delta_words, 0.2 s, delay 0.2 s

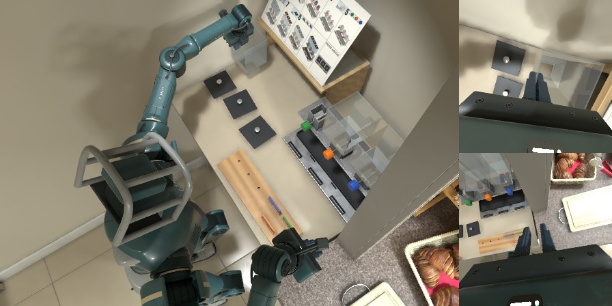R 106 949 176, 50 82 27, 50 -1 -87, 20. L -97 1197 1043, -16 97 20, 83 2 55, 3. Base. Camera 1392, -10 90 42, 99 11 0

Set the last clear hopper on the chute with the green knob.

R near 1 L right 21 up 61 near 27 tipnear 1 cw 9 open 1
